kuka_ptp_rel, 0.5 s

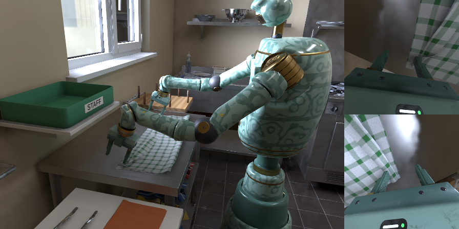R joints 54 20 -34 56 59 -89 -49, 648 -273 902, 35 1 -94, 94 0 35, 70. L joints 49 22 -28 63 59 -93 -50, 630 301 903, 34 -1 -94, -94 0 -34, 69. Torso joints 396. Base. Camera 204 1117 1413, 22 -91 -34, -97 -24 3

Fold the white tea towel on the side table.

R: PTP_REL {A1 -3.76, A2 3.91, A3 1.90, A4 12.89, A5 4.22, A6 -9.45, A7 7.36}
R: GRIP(67.2)
L: PTP_REL {A1 -3.38, A2 2.62, A3 1.61, A4 11.52, A5 4.16, A6 -9.03, A7 7.42}
L: GRIP(67.6)
